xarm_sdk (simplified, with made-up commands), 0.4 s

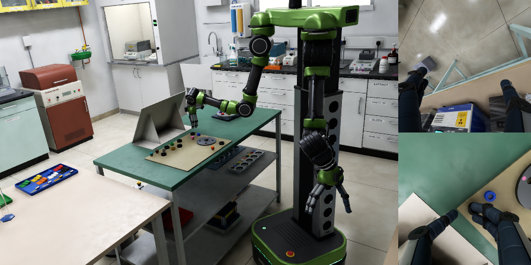R 393 -588 66, -1 0 -100, 10 99 -1, 24, tips 0 -21 145, 12 20 146, -12 20 146. L 372 634 126, 25 28 -93, -95 23 -19, 126, tips 0 75 145, 12 -74 147, -12 -74 147. Base. Camera 1110 1389 848, -33 -87 -37, -92 39 -9
right.set_servo_cartesian([393.1, -588.0, 66.4, -179.7, -0.3, 174.2])
right.set_gripper_position(161)
right.move_thumb(0.0, -20.9, 145.0)
right.move_index(11.5, 19.9, 146.4)
right.move_middle(-11.5, 20.1, 146.1)
left.set_servo_cartesian([372.0, 634.4, 126.4, -168.5, 18.9, -100.0])
left.set_gripper_position(850)
left.move_thumb(0.0, 75.2, 145.4)
left.move_index(11.5, -74.1, 146.5)
left.move_middle(-11.5, -74.1, 146.5)
base.move(0.0, 0.0, 0.0)

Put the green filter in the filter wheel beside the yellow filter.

right.set_servo_cartesian([501.4, -529.5, 65.1, -180.2, -0.3, 175.5])
right.move_thumb(0.0, -21.0, 145.0)
right.move_index(11.5, 20.1, 146.4)
right.move_middle(-11.5, 20.2, 146.0)
left.set_servo_cartesian([372.2, 634.3, 126.4, -168.4, 18.8, -100.0])
